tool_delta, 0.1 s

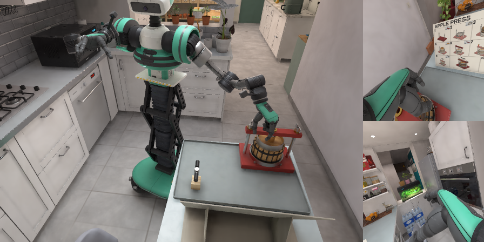R -349 310 880, 33 44 -84, -81 -32 -49, 96, tips 15 -12 123, 21 106 124, 4 106 125, -13 107 122, -28 104 102. L 335 597 713, -13 99 -11, -66 0 75, 26, tips 15 -19 124, 15 -75 125, 6 -44 74, -10 -40 66, -21 -39 60. Base. Camera 826, 0 59 81, 100 0 0

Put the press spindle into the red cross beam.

R500500500t500500500i500500500 L547522522503507484499t500500500i500500500m500500499r500500499l500500500 B500500500
